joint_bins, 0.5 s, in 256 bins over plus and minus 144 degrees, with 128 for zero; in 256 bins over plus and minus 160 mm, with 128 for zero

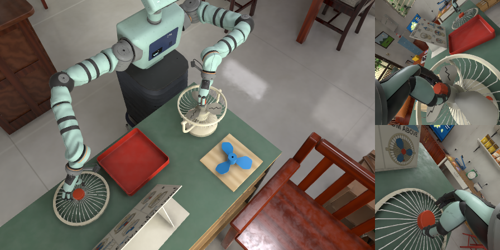R joints 79 110 -92 77 -121 65 -123, 415 -736 92, 0 0 -100, 23 -97 0, 58, tips 13 4 105, 18 75 106, 3 75 106. L joints 108 37 -71 99 101 -73 55, 489 -92 182, -1 1 -100, -57 82 1, 24, tips 11 -22 104, 18 -58 106, 3 -59 105. Torso joints 175. Base. Camera 1000 -687 1230, -38 37 -85, 69 72 1

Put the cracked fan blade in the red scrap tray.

128 128 128 128 128 128 128 185 128 128 128 128 128 128 128 128 128 147 117 110 122 139 107 194 28 128 128 128 128 128 128 128 128 128 128 128 128 128
